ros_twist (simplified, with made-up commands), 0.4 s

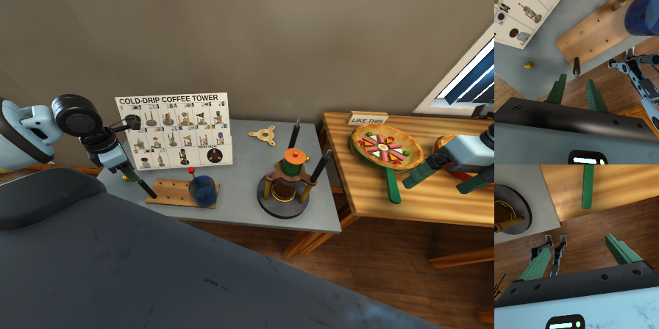R 483 -300 1042, 0 0 -100, 24 -97 0, 104. L 318 467 935, 0 0 -100, -49 -87 0, 38. Base. Head 20 52. Camera 160 26 1355, 58 21 -78, 34 -94 0

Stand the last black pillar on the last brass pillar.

right_twist: {linear: {x: 0.000, y: 0.000, z: 0.000}, angular: {x: 0.00, y: 0.00, z: 0.00}}
right_gripper: {position: 0.104}
left_twist: {linear: {x: 0.001, y: 0.000, z: -0.121}, angular: {x: 0.00, y: 0.00, z: 0.00}}
left_gripper: {position: 0.038}
cmd_vel: {linear: {x: 0.000, y: 0.000}, angular: {z: 0.000}}
head: {pan: 0.00, tilt: 0.00}
